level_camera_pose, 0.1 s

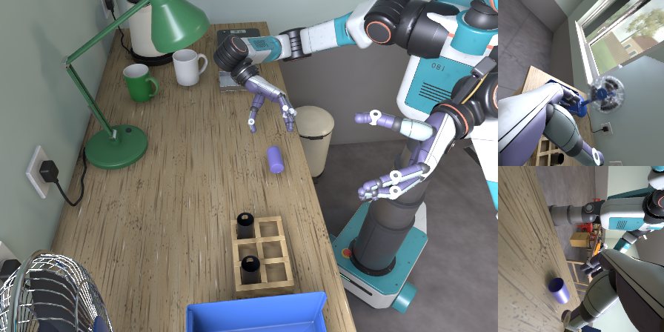R 60 644 738, 1 69 -72, 100 -1 1, 80, tips 15 0 122, 21 95 122, 4 95 123, -12 96 120, -28 95 102. L 173 385 385, -100 6 7, 5 -36 93, 93, tips 15 10 122, 21 -103 119, 4 -105 123, -13 -106 119, -28 -101 98. Camera 725, 0 73 68, 100 0 0
R515661434501569428600499501080t500500500i500500500m500500500r500500500l500500500 L543596346400506507505464593093t500500500i500500500m500500500r500500500l500500500

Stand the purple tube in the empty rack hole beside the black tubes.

R516663434507571429599501511080i500499500m500501500r500501500
